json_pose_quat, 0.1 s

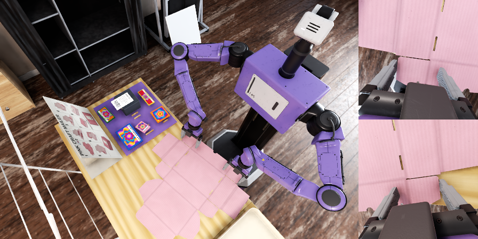R 426 -150 821, 25 13 -96, 22 -97 -8, 94. L 367 141 820, 28 -2 -96, 18 -98 7, 94. Base. Camera 820 219 2000, -32 -38 -87, -79 62 2
{"right": {"position": [0.426, -0.150, 0.821], "rotation": [0.053, -0.984, -0.107, -0.131], "gripper": 0.094}, "left": {"position": [0.367, 0.141, 0.820], "rotation": [0.023, 0.985, 0.095, 0.140], "gripper": 0.094}, "base": [0.000, 0.000, 0.000]}

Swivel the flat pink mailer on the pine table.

{"right": {"position": [0.381, -0.146, 0.820], "rotation": [0.052, -0.993, -0.067, -0.087]}, "left": {"position": [0.345, 0.142, 0.820], "rotation": [0.036, 0.993, 0.061, 0.098]}}
